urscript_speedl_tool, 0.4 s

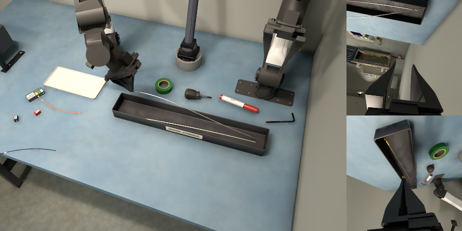R -162 671 578, 53 83 -20, 36 -1 93, 1. L 226 519 510, -30 69 -66, 92 2 -40, 39. Camera 1592, -3 82 58, 100 4 0

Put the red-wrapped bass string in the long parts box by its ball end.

speedl(in_tool([0.115, -0.006, 0.082, 0.00, 0.35, -0.02]), a=5) # right
rq_move(255) # right
speedl(in_tool([0.000, 0.000, 0.000, 0.00, 0.00, 0.00]), a=5) # left
rq_move(121) # left
